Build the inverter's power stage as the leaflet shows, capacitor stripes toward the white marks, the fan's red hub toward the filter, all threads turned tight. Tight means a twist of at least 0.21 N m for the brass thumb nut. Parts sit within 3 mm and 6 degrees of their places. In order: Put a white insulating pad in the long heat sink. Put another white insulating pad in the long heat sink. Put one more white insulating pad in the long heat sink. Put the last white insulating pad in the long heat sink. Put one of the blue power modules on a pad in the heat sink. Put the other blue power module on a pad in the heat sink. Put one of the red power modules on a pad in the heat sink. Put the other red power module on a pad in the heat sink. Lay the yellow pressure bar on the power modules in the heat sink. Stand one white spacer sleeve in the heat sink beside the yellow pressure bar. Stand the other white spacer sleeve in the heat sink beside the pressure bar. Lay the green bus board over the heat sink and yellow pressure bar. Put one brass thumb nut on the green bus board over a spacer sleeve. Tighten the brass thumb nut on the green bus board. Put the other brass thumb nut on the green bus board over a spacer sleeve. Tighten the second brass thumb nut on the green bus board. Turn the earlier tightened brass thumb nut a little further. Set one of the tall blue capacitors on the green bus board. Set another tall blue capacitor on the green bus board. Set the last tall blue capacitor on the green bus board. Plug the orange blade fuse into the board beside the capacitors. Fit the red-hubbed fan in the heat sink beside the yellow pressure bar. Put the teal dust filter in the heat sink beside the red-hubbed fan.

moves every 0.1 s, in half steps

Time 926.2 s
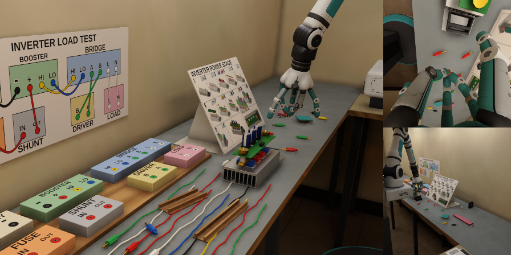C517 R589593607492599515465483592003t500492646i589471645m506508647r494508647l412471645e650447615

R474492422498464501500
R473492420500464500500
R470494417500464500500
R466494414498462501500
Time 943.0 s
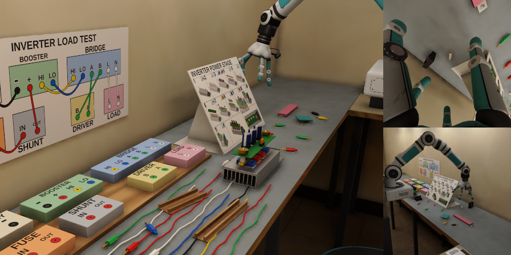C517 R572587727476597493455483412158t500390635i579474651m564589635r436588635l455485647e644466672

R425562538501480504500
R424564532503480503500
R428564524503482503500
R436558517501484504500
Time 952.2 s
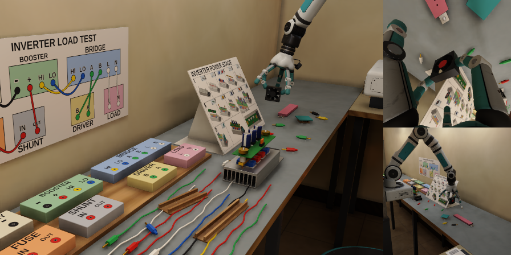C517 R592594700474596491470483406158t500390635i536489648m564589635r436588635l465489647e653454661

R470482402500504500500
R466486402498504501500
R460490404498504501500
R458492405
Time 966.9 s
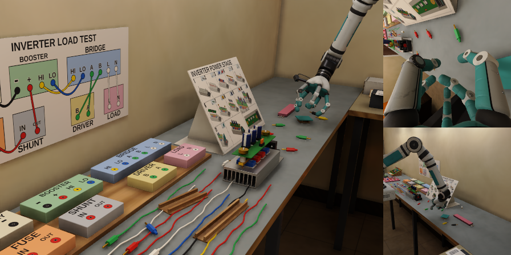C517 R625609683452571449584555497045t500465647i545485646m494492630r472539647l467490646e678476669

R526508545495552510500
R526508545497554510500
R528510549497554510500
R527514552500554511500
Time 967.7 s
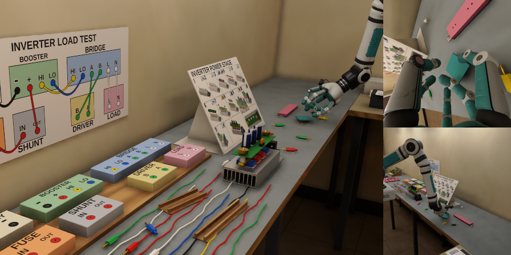C517 R634615705422562493555563445045t500465647i545485646m494492630r472539647l467490646e692479677

R504500505
hold
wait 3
R499498496
hold
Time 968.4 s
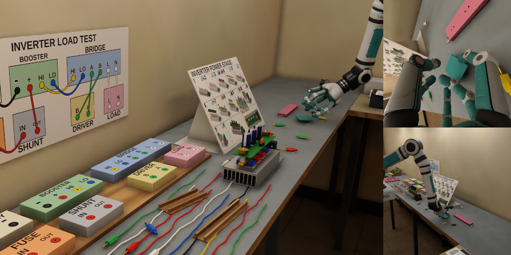C517 R633615705421561494554564445045t500465647i545485646m494492630r472539647l467490646e692480677

R499498496
hold
hold
R502514499
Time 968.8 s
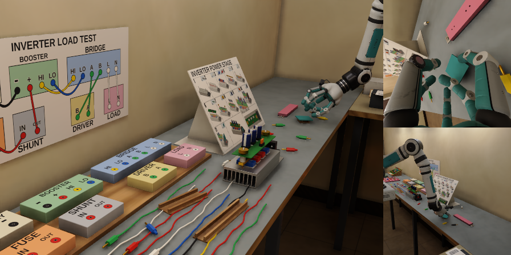C517 R633615705421561494554564445045t500465647i545485646m494492630r472539647l467490646e692480677

R502530499
R502534499
R501526497
R501514497
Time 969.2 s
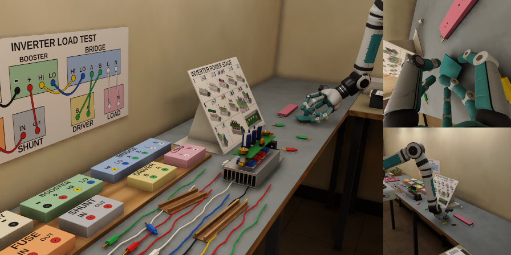C517 R633621705421561494554564445045t500465647i545485646m494492630r472539647l467490646e691485680

hold
hold
Ri497501501r502496500
Rr502497501
Ri497501501r502497501
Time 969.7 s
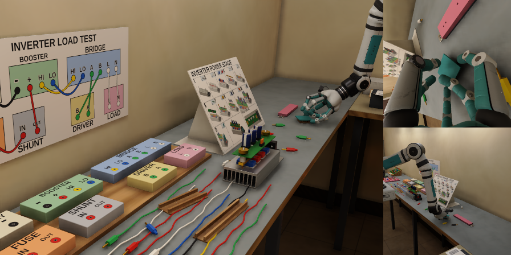C517 R633622705421561494554564445043t500465647i543486647m494492630r474536647l467490646e691486681

Ri496501500r503497500
Ri495502500r503496500
Ri495502500r503496500
Ri495502499r503496500
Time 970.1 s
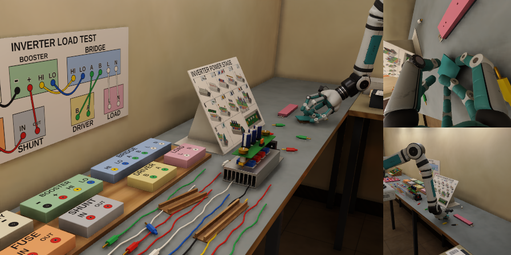C517 R633622705421561494554564445040t500465647i538488647m494492630r477532648l467490646e691486681

Ri495501499r503496499
Ri495501499r504495499
Ri495502499r504494498
Ri495503499
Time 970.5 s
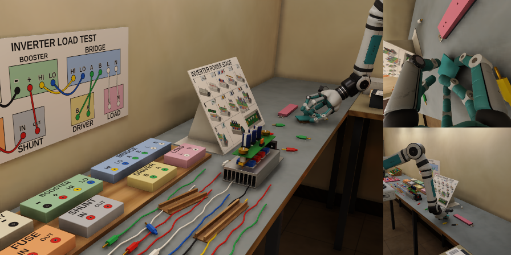C517 R633622705421561494554564445038t500465647i536487647m494492630r477530647l467490646e691486681

Rr505495498
R499494498i494505498r506496498
R499476496501494497500i495505498r507497498
R494456490502484493500
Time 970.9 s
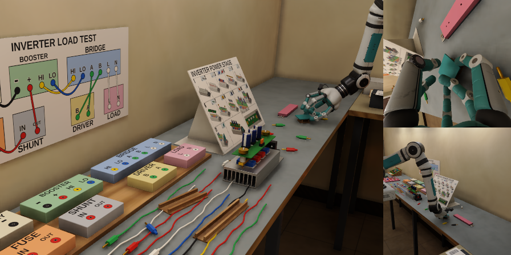C517 R633619704422563492556563447038t500465647i537488647m494492630r478530647l467490646e691484680

R487438477502468488500
R482432464504456483500
R483438457506450483500
R485448450506448483500
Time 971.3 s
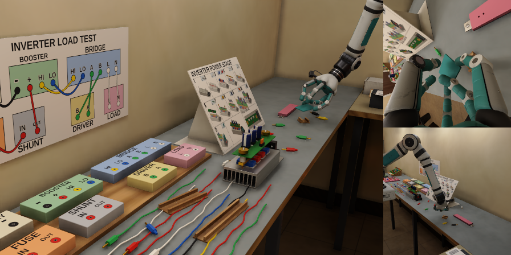C517 R630606696436572471577557471038t500465647i537488647m494492630r479531647l467490646e688473671

R488458447508448482500
R488466447511448483500
R487472445511448485500
R487478445512450487500
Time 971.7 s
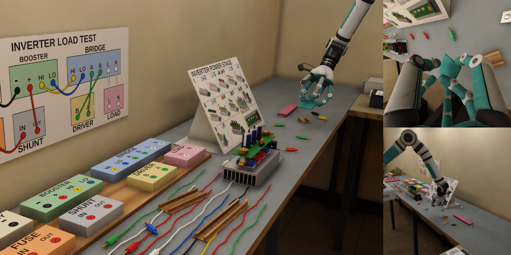C517 R627600684460581457588547508038t500465647i537488647m494492630r479531647l467490646e683466662

R489480444515450488500
R489484444515448490500
R489486444515448490500
R488488447518450491500
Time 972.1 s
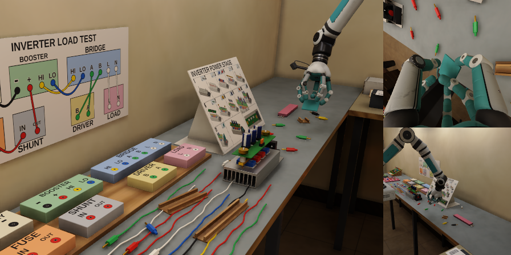C517 R626597674481588456583539541038t500465647i537488647m494492630r479531647l467490646e677462652

R488490447519450495500
R490492446518450497500
R490494446516450498500
R488494449519450499500
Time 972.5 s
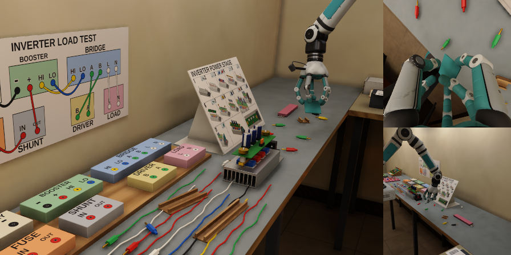C517 R623596662499594465562528574038t500465647i537488647m494492630r479531647l467490646e672458642

R488494449518448502500
R487494451519450503500
R487496451519450503500
R485496450517450506500
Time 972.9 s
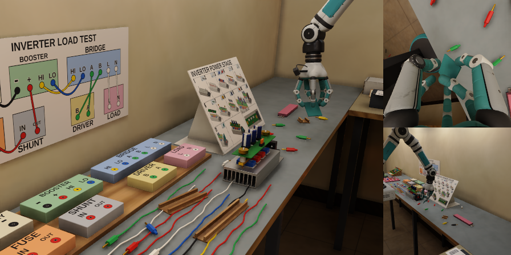C517 R620595651508598483523515596038t500465647i537488647m494492630r479531647l467490646e670454632

R485496450516450509500
R485496452515450511500
R482496455513450512500
R481496456514450514500
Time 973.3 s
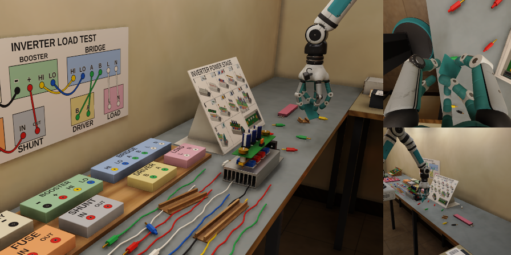C517 R616595641504600497485504599038t500465647i537488647m494492630r479531647l467490646e671451622

R479496457512450515500
R477494458510450515500
R476496460508450516500
R472496462507450519500
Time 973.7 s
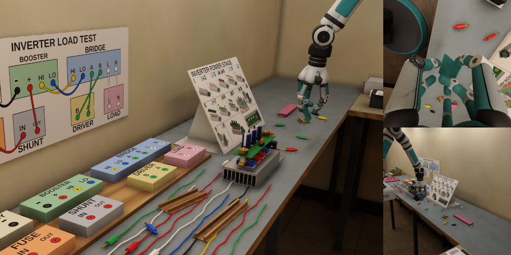C517 R610594632492600504449492586038t500465647i537488647m494492630r479531647l467490646e673449616

R470496462505450519500
R469496465505450519500
R469496469503454518500
R470496473500458517500
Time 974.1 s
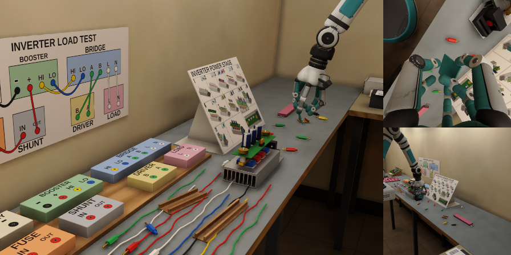C517 R603594625479598502426482565038t500465647i537488647m494492630r479531647l467490646e673448613

R472498477500460515500
R474498478497464514500
R475498480496466512500
R474500482498468512500
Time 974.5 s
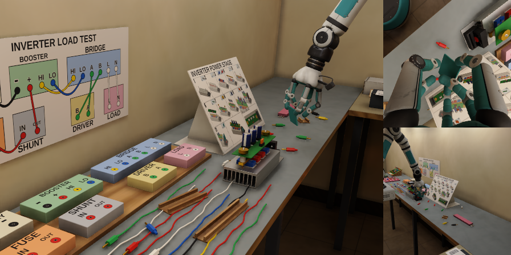C517 R596594619469595493413474541038t500465647i537488647m494492630r479531647l467490646e671449613

R474502482496468512500
R473502481494466513500
R469502480495464515500
R462506474493458516500
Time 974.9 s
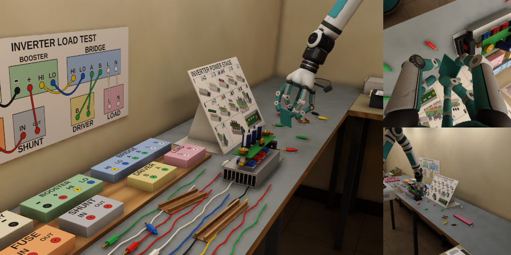C517 R589595614463591481408467519038t500465647i537488647m494492630r479531647l467490646e667452615

R455514468489450517500
R452522465488448518500
R453528463487448516500
R458536459486450514500
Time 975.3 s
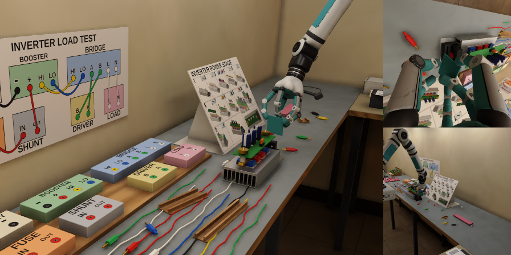C517 R578601605465584459411457487038t500465647i537488647m494492630r479531647l467490646e656461618

R465542460485454512500
R476540466488466509500
R489530478493478505500
R498514490497490503500
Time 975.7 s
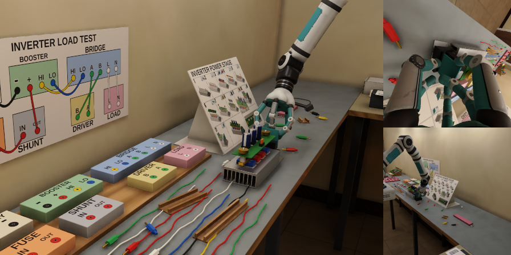C517 R574608599472579446417451472038t500465647i537488647m494492630r479531647l467490646e646472620

hold
hold
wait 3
R503498503
hold
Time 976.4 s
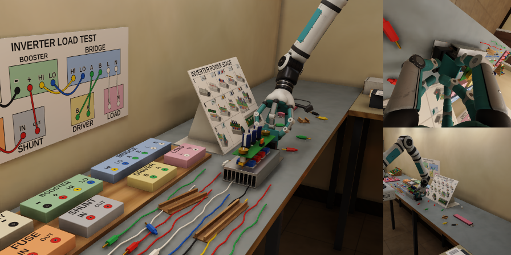C517 R573609599471579446418450471038t500465647i537488647m494492630r479531647l467490646e645473621

hold
hold
R504498500502498499500
R504500500506498498500
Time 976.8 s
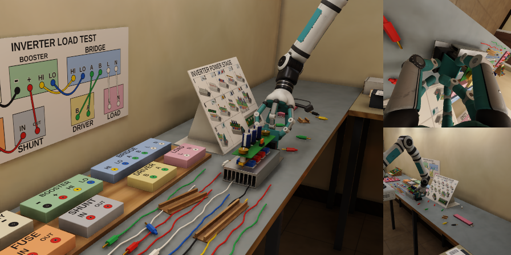C517 R574609599472579446418451470038t500465647i537488647m494492630r479531647l467490646e645473621

R504502499507498497500
R504504499
R503504501
R503504501
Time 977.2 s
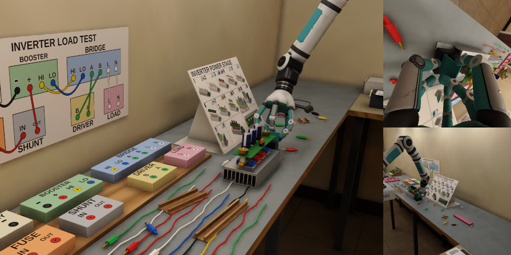C517 R574610599474581448418453468038t500465647i537488647m494492630r479531647l467490646e645473620

R503506501
R503508501
R503508501
R503508501
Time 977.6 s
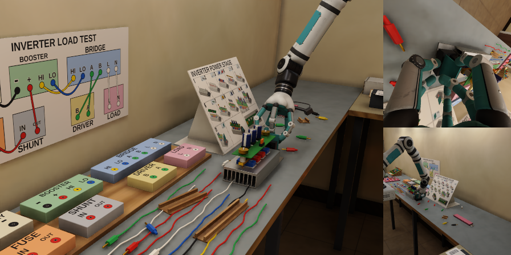C517 R574612599474581448418453468038t500465647i537488647m494492630r479531647l467490646e644474620

R503508501
R503506501
R503506501
R502506499
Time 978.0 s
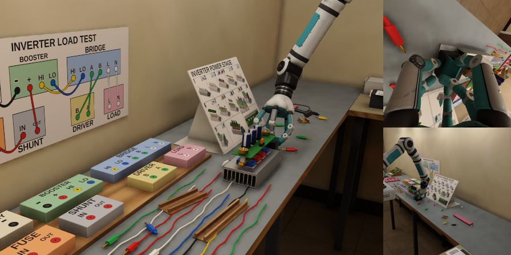C517 R574614599474581448418453468038t500465647i537488647m494492630r479531647l467490646e643476620

R502508499
R503508501
R503506501
R503502501
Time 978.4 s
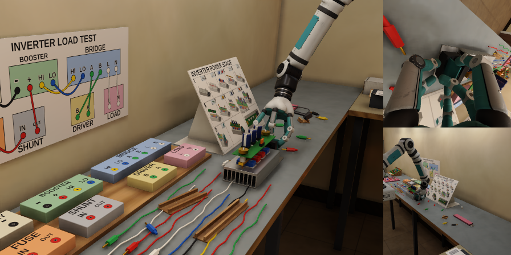C517 R574616599474581448418453468038t500465647i537488647m494492630r479531647l467490646e642477620

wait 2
Ri504499500r498503500
hold
Ri504499500
Ri504498500r498503500
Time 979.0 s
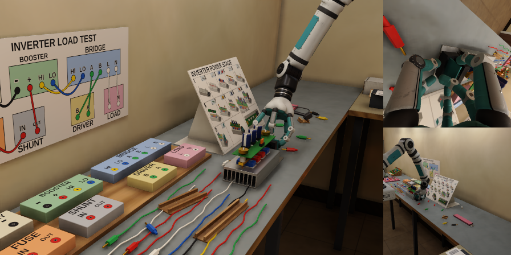C517 R574616599474581448418453468040t500465647i541487647m494492630r477533647l467490646e642477620

Ri504498500r497503500
hold
Ri501499499r497503500
hold
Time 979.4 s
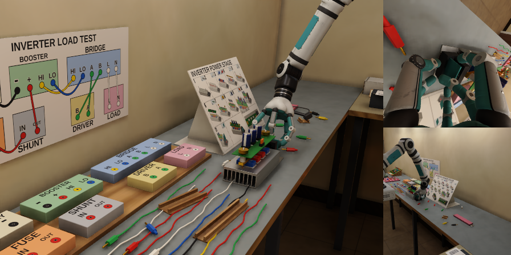C517 R574616599474581448418453468043t500465647i544486647m494492630r474537647l467490646e642477620

hold
Ri501500500r499501499
R503488501i556482492m521529515r506491499l433478493
R504468500t500496500i562480489m525534516r504494500l422474484
R509444501502500499500t500492500i553483482m525534512r501498500
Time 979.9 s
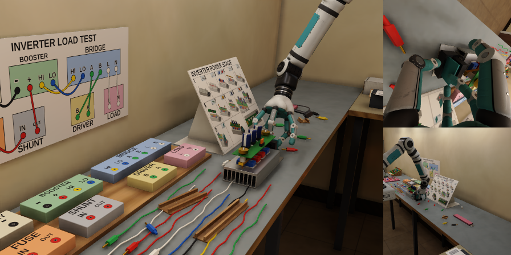C517 R574614599473581448418453468039t500465647i574476649m504506639r476534647l432478651e643475620

R515424500506500498500t500490500i519494489m521528505r497505500
R530418499510500494500t500489500i507498494m514519502r494508500l490497492
R545424495514500492500t500489500i504499496m509513501r494509500
R558434494516500492500t500489500m507509500r493509500
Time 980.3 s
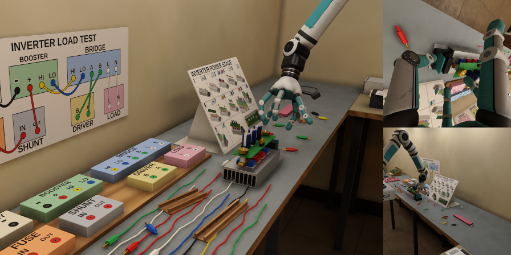C517 R580597598476586455416458465082t500451647i605466636m529540647r472539647l388464630e655462616

R564442499514500492500t500491500m505507500r494508500
R555452502510500494500
R537464501507498495500
R520478501
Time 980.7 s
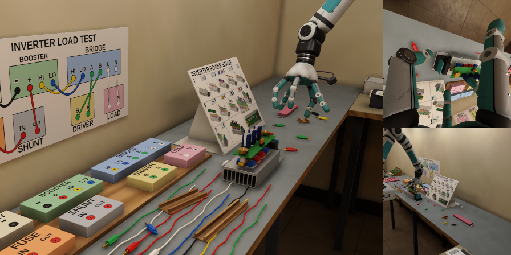C517 R591587598480590462415465462099t500442647i606466636m533546647r466547647l388463629e667452613

R507490502501500497500
hold
hold
hold
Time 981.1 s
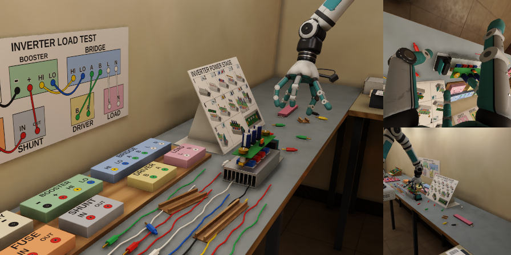C517 R592586599481591463414466461099t500442647i606466636m534546647r466547647l388464629e668451612

hold
hold
hold
hold
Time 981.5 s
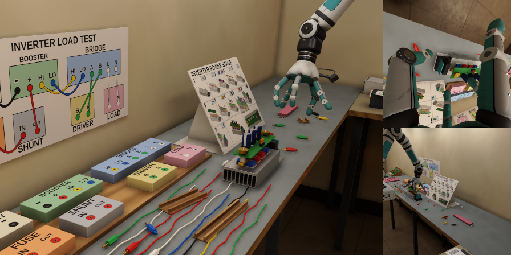C517 R592586599481591463414466461099t500442647i606466636m534546647r466547647l388463629e668451612

hold
hold
hold
hold
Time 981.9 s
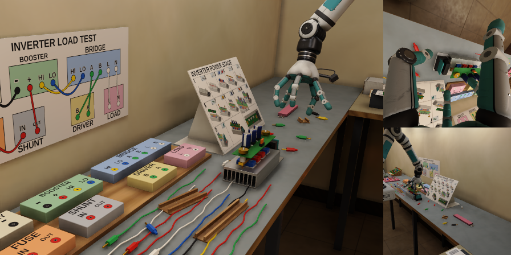C517 R592586599481591463414466461099t500442647i606466636m534546647r466547647l388464629e668451612

done
